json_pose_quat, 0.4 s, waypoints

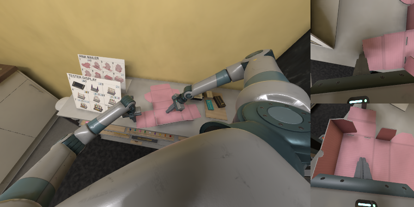R 438 -302 889, 13 45 -88, 96 -26 1, 0. L 486 -28 883, 0 1 -100, -27 -96 -1, 0. Base. Head -26 57. Camera 115 -30 1654, 48 -24 -84, -44 -90 0
{"right": {"position": [0.438, -0.302, 0.889], "rotation": [0.143, -0.771, -0.589, -0.193], "gripper": 0.000}, "left": {"position": [0.486, -0.028, 0.883], "rotation": [0.006, -0.991, 0.136, -0.001], "gripper": 0.000}, "base": [0.000, 0.000, 0.000], "head": [-0.451, 1.001]}

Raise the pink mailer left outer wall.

{"right": {"position": [0.436, -0.302, 0.877], "rotation": [0.144, -0.772, -0.590, -0.189], "gripper": 0.005}, "left": {"position": [0.484, -0.035, 0.900], "rotation": [0.000, -0.991, 0.137, 0.001]}}
